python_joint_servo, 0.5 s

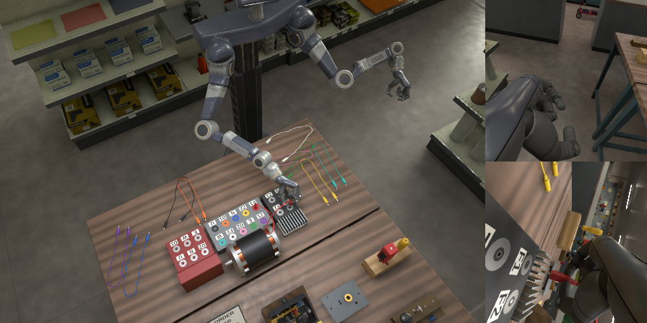R joints 44 49 -80 72 23 -21 -43, 697 -204 111, 78 -37 -50, 42 91 -1, 1, tips 18 35 106, 19 57 107, 6 45 62, -10 43 56, -22 41 51. L joints 23 62 70 71 -2 -106 -34, 499 501 206, 29 -62 -73, -91 -42 0, 14, tips 17 -26 106, 17 -68 108, 6 -44 74, -10 -40 66, -21 -39 59. Torso joints 672. Base. Camera 1266 -661 1587, -50 21 -84, 47 88 -5
right.servo_j([0.764, 0.856, -1.397, 1.249, 0.399, -0.371, -0.758])
right.gripper.move(0.001)
right.move_thumb(0.018, 0.035, 0.106)
right.move_index(0.019, 0.057, 0.107)
right.move_middle(0.006, 0.045, 0.062)
right.move_ring(-0.010, 0.043, 0.056)
right.move_little(-0.022, 0.041, 0.051)
left.servo_j([0.397, 1.084, 1.220, 1.247, -0.030, -1.847, -0.600])
left.gripper.move(0.014)
left.move_thumb(0.017, -0.026, 0.106)
left.move_index(0.017, -0.068, 0.108)
left.move_middle(0.006, -0.044, 0.074)
left.move_ring(-0.010, -0.040, 0.066)
left.move_little(-0.021, -0.039, 0.059)
torso.move(0.672)
base.move(0.000, 0.000, 0.000)

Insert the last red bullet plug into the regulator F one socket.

right.servo_j([0.765, 0.832, -1.402, 1.216, 0.394, -0.321, -0.765])
right.gripper.move(0.000)
right.move_thumb(0.019, 0.047, 0.100)
right.move_index(0.020, 0.046, 0.101)
right.move_middle(0.006, 0.044, 0.063)
right.move_ring(-0.010, 0.042, 0.056)
right.move_little(-0.021, 0.041, 0.051)
left.gripper.move(0.015)
left.move_index(0.017, -0.067, 0.107)
